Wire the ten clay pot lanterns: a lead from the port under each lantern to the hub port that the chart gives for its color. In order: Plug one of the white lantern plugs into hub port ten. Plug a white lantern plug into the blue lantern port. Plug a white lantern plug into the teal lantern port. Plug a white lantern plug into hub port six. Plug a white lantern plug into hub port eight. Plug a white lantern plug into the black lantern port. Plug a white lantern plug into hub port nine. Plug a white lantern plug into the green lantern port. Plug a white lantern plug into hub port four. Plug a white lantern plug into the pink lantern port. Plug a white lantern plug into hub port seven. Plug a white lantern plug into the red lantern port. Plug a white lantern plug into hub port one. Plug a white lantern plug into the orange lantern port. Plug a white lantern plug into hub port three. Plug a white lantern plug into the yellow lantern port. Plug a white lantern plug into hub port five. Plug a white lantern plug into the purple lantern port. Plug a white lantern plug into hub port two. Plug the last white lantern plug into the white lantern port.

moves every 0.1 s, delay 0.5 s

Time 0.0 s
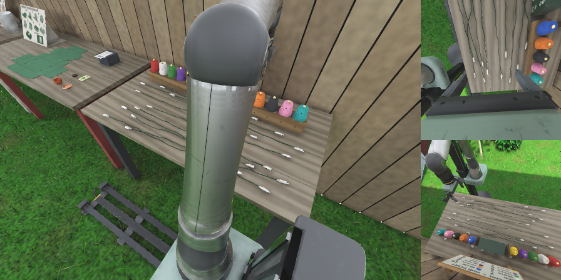C548 R539582390500600500552500586110e507521305 E441548

hold
B501500498
B503500493
B505500487
B508500480
B510500473
B513501466
B516501460
B519501455
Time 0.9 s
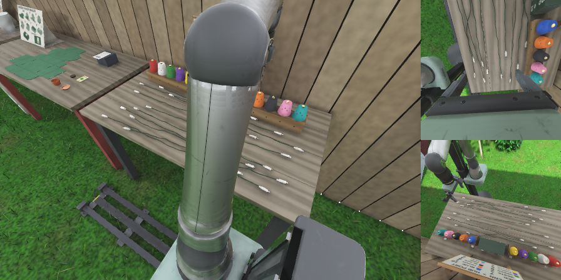C548 R539582390500600500552500586110e507521305 E441548

B522503449
B525504444
B528505439
B530508434
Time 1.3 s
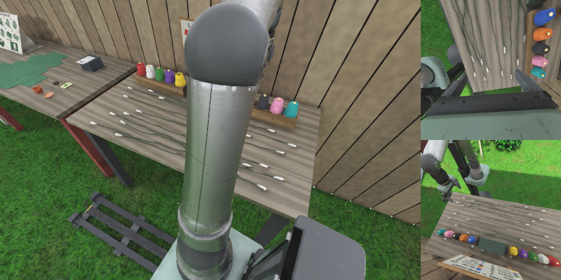C548 R539582390500600500552500586110e507521305 E441548

B532510430
B534512427
B535515424
B536518421
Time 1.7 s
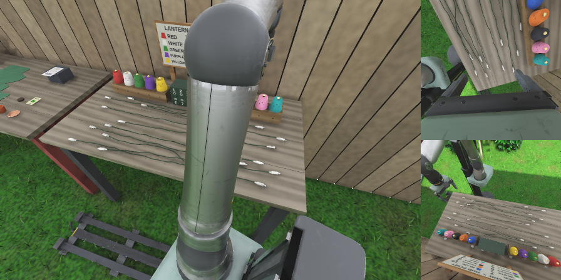C548 R539582390500600500552500586110e508521304 E441548

B537521420
B537523418
B535526417
B533529417
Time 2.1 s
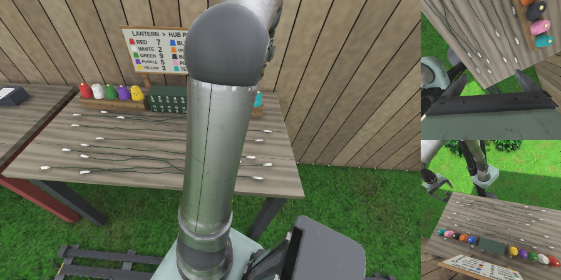C548 R539582390500600500552500586110e507521305 E441548

B532531417
B530532418
B527533419
B523534420
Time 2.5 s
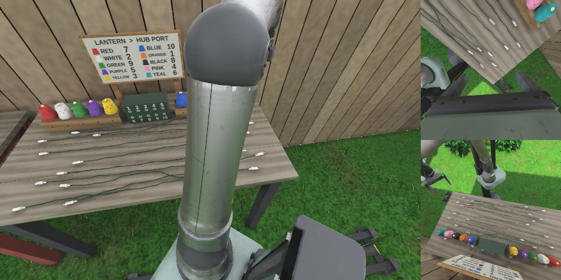C548 R539582390500600500552500586110e507521305 E441548

B520533423
B517532426
B514531430
B512530434
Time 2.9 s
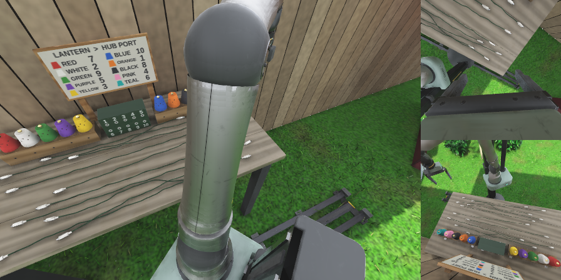C548 R539582390500600500552500586110e507521305 E441548

B509528438
B507525442
B505522447
B503519453
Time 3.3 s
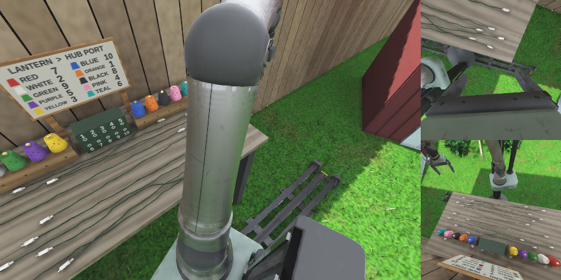C548 R539582390500600500552500586110e508521306 E441548

B502517459
B502514465
B501511472
B500509478
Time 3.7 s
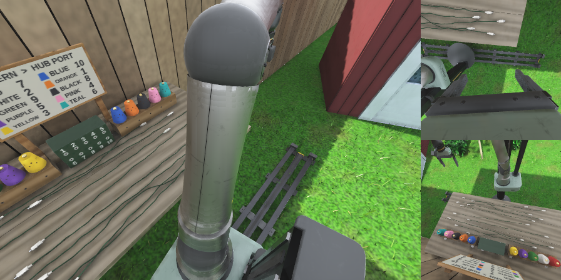C548 R539582390500600500552500586110e507521305 E441548

B500506484
B500503491
hold
hold
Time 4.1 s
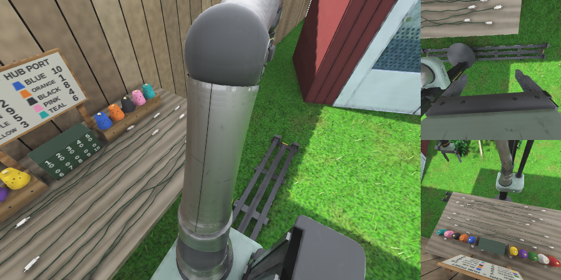C548 R539582390500600500552500586110e507521305 E441548

hold
E512499
E538498
E571497
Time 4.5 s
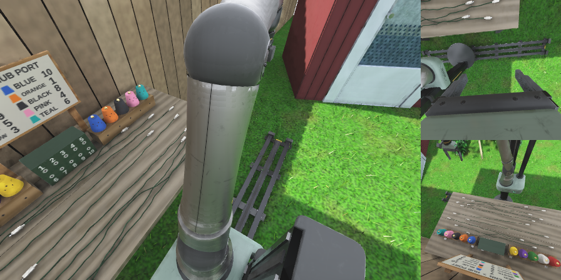C548 R539582390500600500552500586110e507521305 E441548

E603496
E626494
E638494
E636494
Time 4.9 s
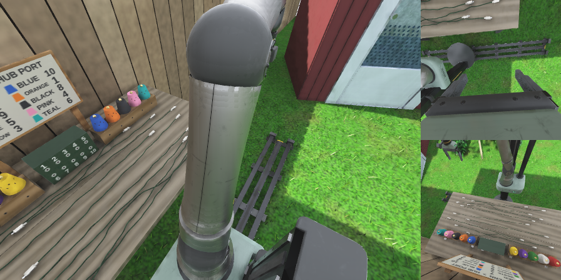C548 R552582386500600500559500581110e514521304 E446548

E620495
E592496
E557497
hold
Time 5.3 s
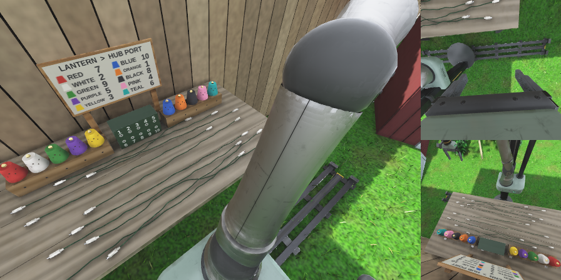C547 R617582346500600500589500546110e545522291 E472547

hold
hold
hold
hold
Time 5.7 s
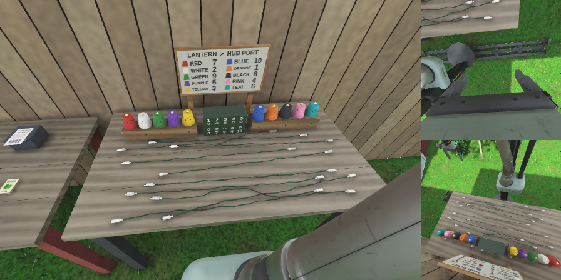C546 R656583285500600500600500503110e567522265 E498546

hold
R490503505501498500500
R478506512501497500500
R466509519502495500500
R460512524502494500494
R459512529502493500500
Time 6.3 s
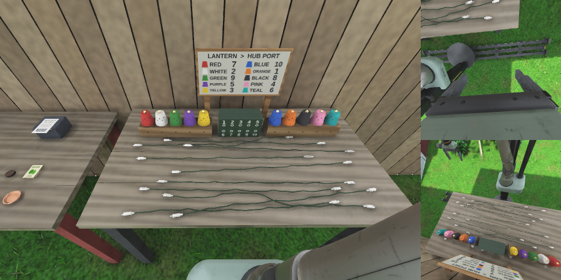C545 R658583279500600500600500499110e569522263 E500546

R460512534503493500493
R462513536503493500500
R463513537503493500493
R464512539503493501500
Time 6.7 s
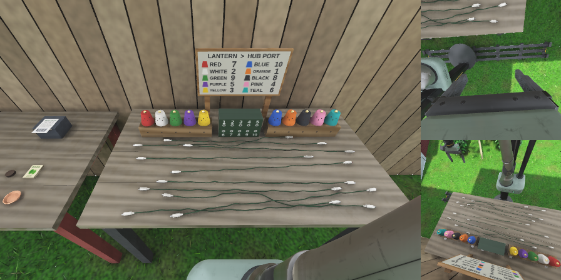C545 R644587287500600503600500506106e557519261 E500546

R465512539502493501494
R465513539502493500500
R465512540503493500493
R464512539503493501500
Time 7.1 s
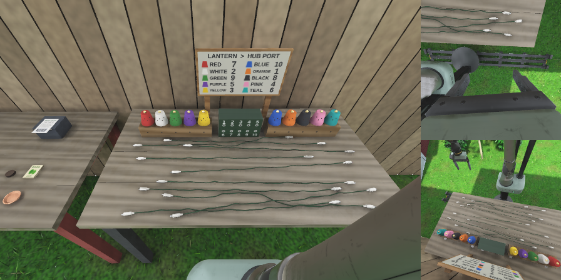C545 R629592300500600506599499516092e547518260 E500546

R463513537503494501495
R461513535503493501500
R459512533503493501495
R457513531503493501500
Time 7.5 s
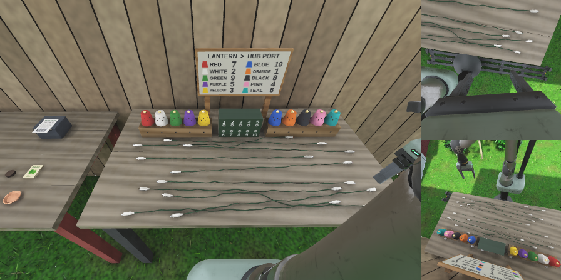C545 R614598318499600509597498526079e544517260 E500546

R456513529503493501495
R455513528503493501500
R455513527503493501495
R454513525503492501500
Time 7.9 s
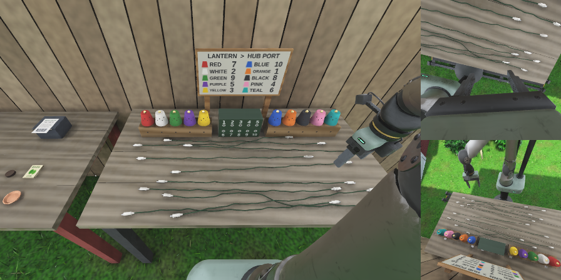C545 R597603334497599513593498536069e543517261 E500546

R453513523502492501497
R452513521502493502500
R451513520503493502496
R451513519503493501500
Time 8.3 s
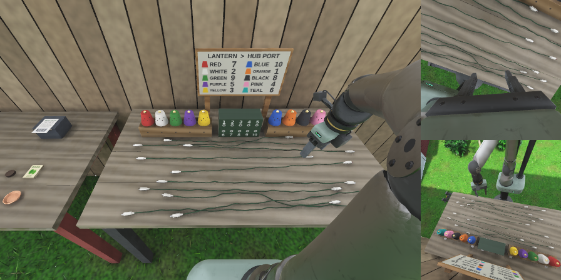C545 R575610349494598517588497547059e542518263 E500546

R451513519503493501497
R450513518502493502500
R450513516502492502497e508504521
R450513516503492502500
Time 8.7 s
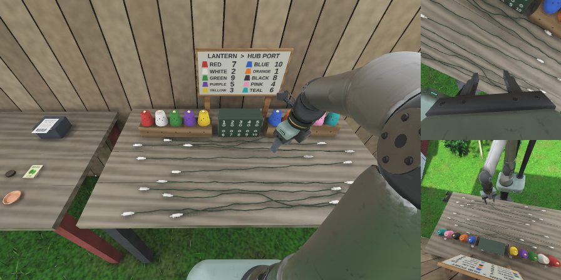C545 R554616358490598519582497557052e543518268 E500546

R450513516503493502496
R449513515502493502500
R449513515502493502497
R450513515502493502500
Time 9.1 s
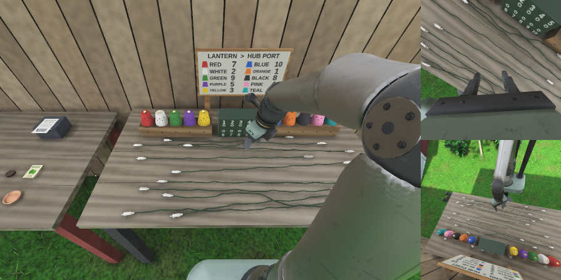C545 R532622366486597521575497566046e546520276 E500546

R450513516503493502497
R450513516503493502500
R449513515502493502497
R449513515502493502500
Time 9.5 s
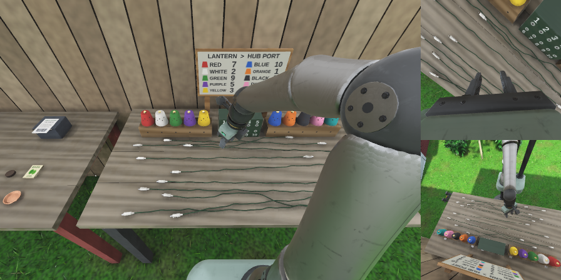C545 R510628373481596522568496573039e546523288 E500546

R449513515502493502497
R450513515502493503500
R450513515502492503497
R450513516502492502500
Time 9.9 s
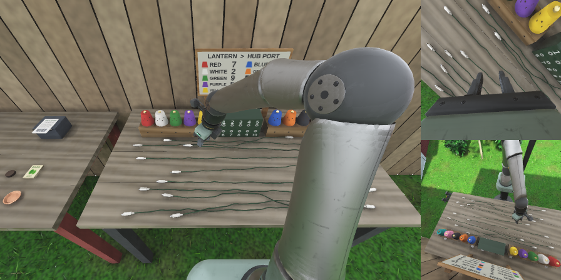C545 R490633380477594523561495579033e541529302 E500546

R450513516502493502497
R450513516502493503500
R450513516502493503500
R451513517502492503500
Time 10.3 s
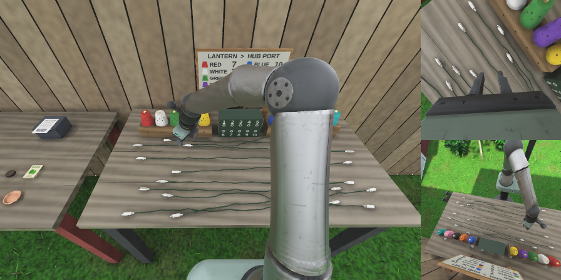C545 R465639387470593522550495586027e533538315 E500546

R451513517502492503496
R451514519502492503500
R451514520502491503500
R454514521502490503500
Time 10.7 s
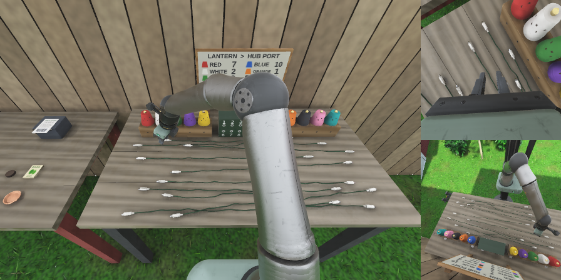C545 R445644394466592521542495591024e521551326 E500546

R459515521502490504500
R473519515501490504500
R487520508501491504500
R496511503501495503500
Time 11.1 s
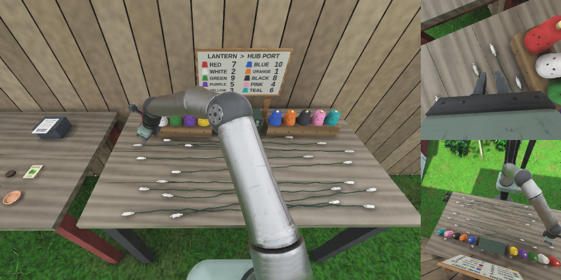C545 R421651403459589518528494596020e508569335 E500546

R500503501
hold
hold
R500500501
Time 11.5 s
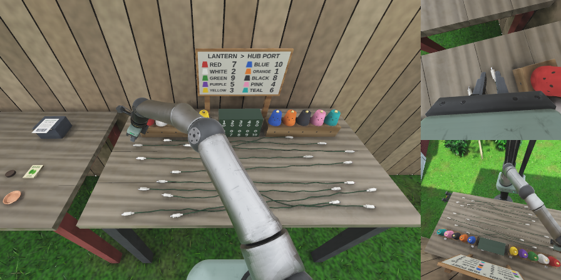C545 R409658409453587513516494599020e499589339 E500546

hold
R500504501
R502511502501499500500
R503517503
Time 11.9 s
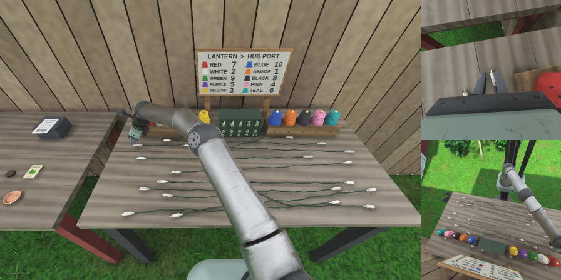C545 R408660409451586512513494599020e499590340 E500546

R503519503
R502518502
R501515501
R500510501
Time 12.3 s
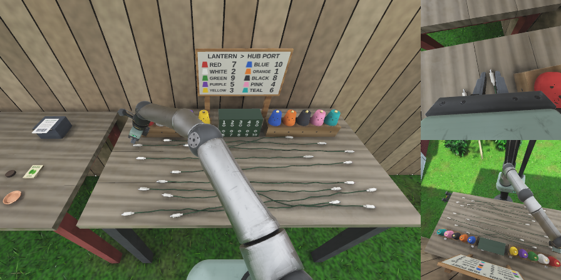C545 R408662410451586512512493599020e499592340 E500546

R500504500
hold
hold
R500500500500500500480
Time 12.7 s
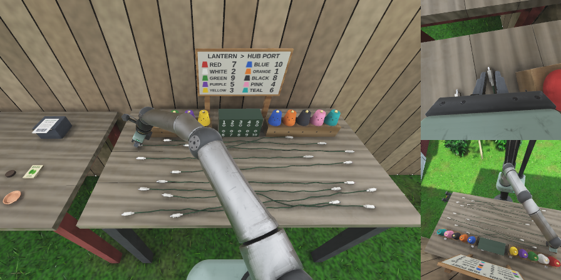C545 R409671411451586512512493599020e499596341 E500546

hold
hold
hold
R500493500
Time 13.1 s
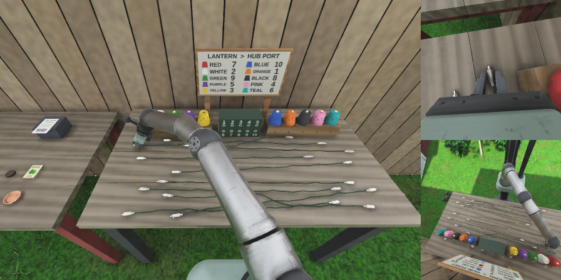C545 R409671411451586512512493599020e499597341 E500546

R500481500
R510471501500503500500
R525467500500507500500
R539468500499509500500
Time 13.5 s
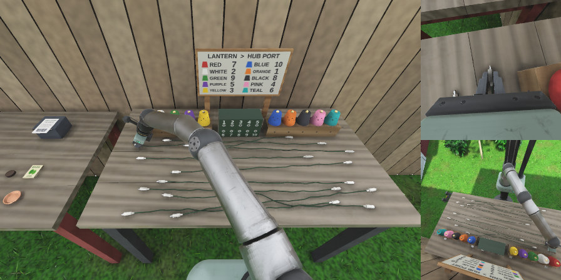C545 R409671410451586512512493599012e499597341 E500546

R547473500499511500500
R551480500499513500500
R554485499499513500500e537462490
R556490500499513500500
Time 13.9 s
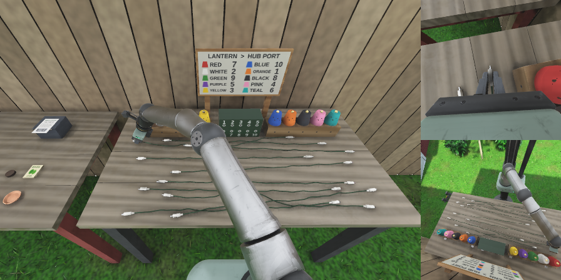C545 R414660411452586515517492598012e505585340 E500546

R556494501499514500500
R556496500499514500500
R556498500499514500500
R557499500499514500500
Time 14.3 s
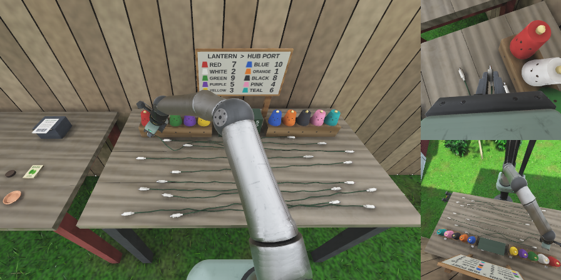C545 R436650410455586523535493593012e521565337 E500546

R556500500499514500500
R556500501499514500500
R556500500499514500500
R557500500499514500500
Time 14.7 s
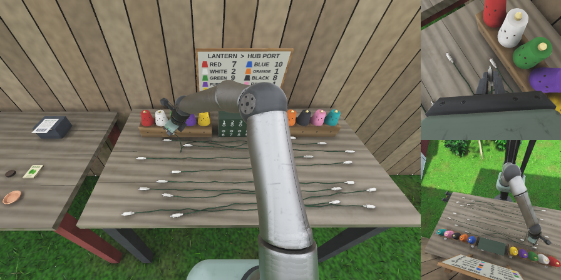C545 R464648410461586533557495582012e533553330 E500546

R557500500499514500500
R557500501499514500500
R556500500499514500500
R557501500500514500500
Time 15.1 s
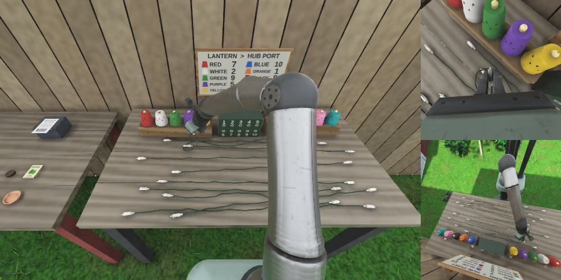C545 R486648410467586538572496570012e542545323 E500546

R557502500500514500500
R557502500499515500500
R557504500499515501500
R556506500500515501500
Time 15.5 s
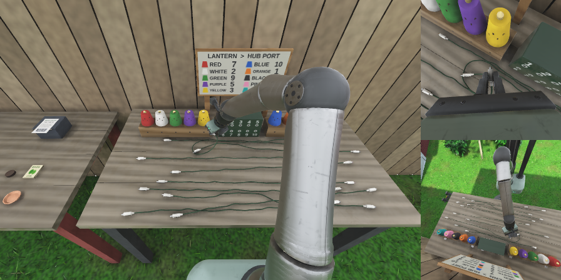C545 R511648410476587543585497553012e550541318 E500546

R556509500500516500500
R551514501500516500500
R544518504500515500500
R531520507500512500500
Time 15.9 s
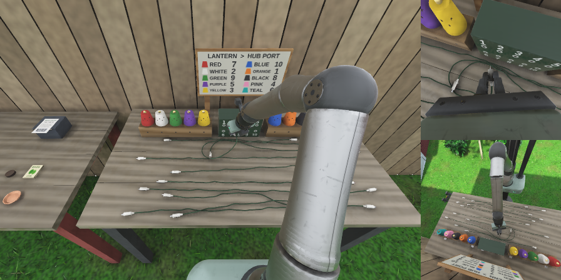C545 R540650410486587548595498530012e557539314 E500546

R513519510500509500500
R503515508500506500500
hold
hold
